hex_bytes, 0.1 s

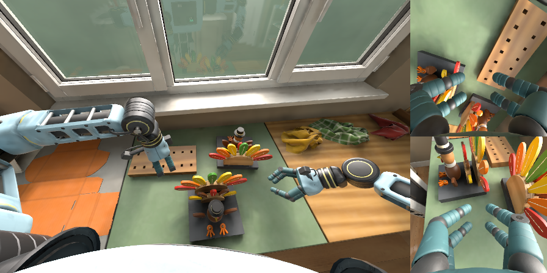R 254 498 173, -72 69 9, 11 -2 99, 23, tips 19 -20 131, 19 20 131, -19 20 131, -19 -20 131. L -143 437 233, 3 100 1, -45 0 89, 39, tips 19 28 112, 19 -27 112, -19 -27 112, -19 27 112. Base. Camera 632, 0 78 63, 100 0 0

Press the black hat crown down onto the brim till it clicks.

done
